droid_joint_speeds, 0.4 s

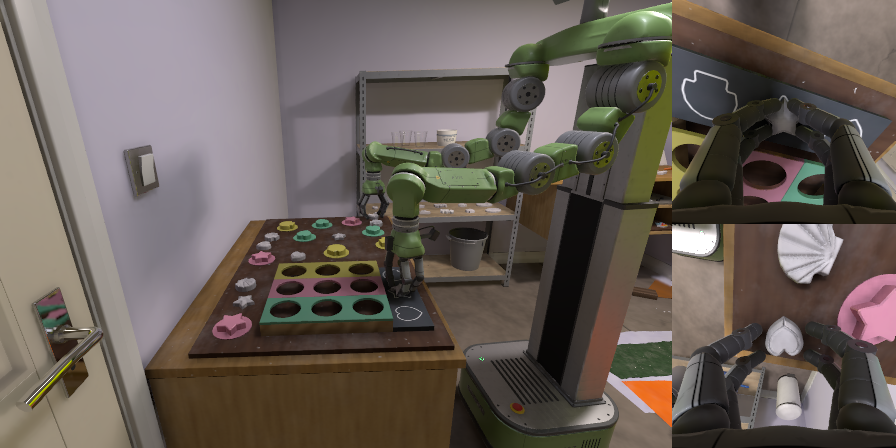R joints 15 16 44 40 43 -123 18, 583 -335 28, 0 0 -100, 99 17 0, 47, tips 18 -32 146, 18 32 147, -18 32 147, -18 -31 147. L joints 9 30 36 30 39 -118 -47, 635 288 40, 0 0 -100, -22 98 0, 6, tips 19 11 146, 18 -11 146, -18 -21 148, -18 22 147. Torso joints 735. Base. Camera 857 999 456, -8 -94 -33, -99 10 -3

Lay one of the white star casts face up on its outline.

[0.00, 0.00, 0.00, 0.00, 0.00, 0.00, 0.00, 0.76, 0.000, 0.006, 0.000, 0.000, -0.003, 0.000, 0.000, -0.003, 0.000, 0.000, 0.004, 0.000, 0.00, 0.00, 0.00, 0.00, 0.00, 0.00, 0.00, 0.89, 0.000, 0.012, 0.001, 0.000, -0.012, 0.001, 0.000, -0.012, 0.001, 0.000, 0.015, 0.001, 0.000, 0.000, 0.000, 0.000]
